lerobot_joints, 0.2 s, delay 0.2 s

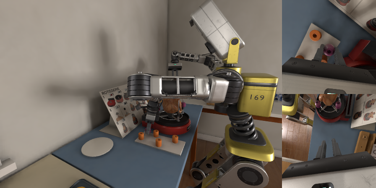R joints 133 66 -122 85 -44 101 90, 397 -331 290, -18 46 -87, 93 37 0, 20. L joints 96 38 -115 118 -108 72 -75, 402 146 39, 20 7 -98, 36 -93 0, 32. Torso joints 376. Base. Camera 63 768 435, 51 -83 -24, -86 -51 -3
{"right_j1.pos": 133.5, "right_j2.pos": 65.8, "right_j3.pos": -121.7, "right_j4.pos": 85.4, "right_j5.pos": -44.3, "right_j6.pos": 101.4, "right_j7.pos": 90.4, "right_grip.pos": 18, "left_j1.pos": 96.4, "left_j2.pos": 38.1, "left_j3.pos": -115.2, "left_j4.pos": 118.2, "left_j5.pos": -108.3, "left_j6.pos": 71.6, "left_j7.pos": -74.9, "left_grip.pos": 29, "t1.pos": 375.7, "forward.pos": 0.0, "left.pos": 0.0, "turn_left.pos": 0.0}

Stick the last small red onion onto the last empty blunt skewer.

{"right_j1.pos": 133.4, "right_j2.pos": 65.8, "right_j3.pos": -121.7, "right_j4.pos": 85.4, "right_j5.pos": -44.3, "right_j6.pos": 101.4, "right_j7.pos": 90.4, "right_grip.pos": 18, "left_j1.pos": 106.2, "left_j2.pos": 39.8, "left_j3.pos": -107.4, "left_j4.pos": 125.6, "left_j5.pos": -95.8, "left_j6.pos": 77.8, "left_j7.pos": -86.3, "left_grip.pos": 0, "t1.pos": 375.7, "forward.pos": 0.1, "left.pos": 0.0, "turn_left.pos": 0.0}
